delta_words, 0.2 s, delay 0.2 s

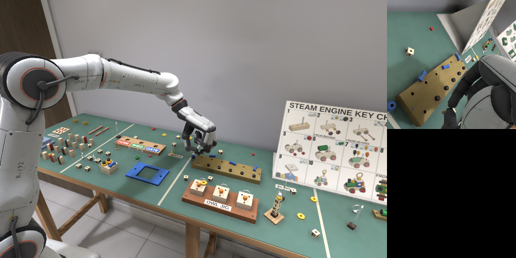R 32 454 672, -2 96 -27, 100 0 -9, 0, tips 25 51 156, 26 78 158, 9 64 89, -15 60 80, -31 59 73. Camera 530, 1 45 89, 100 -2 0

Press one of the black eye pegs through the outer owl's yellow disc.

R right 8 up 11 near 89 cw 17t501513493i502489494m500500501r500501499l501500501
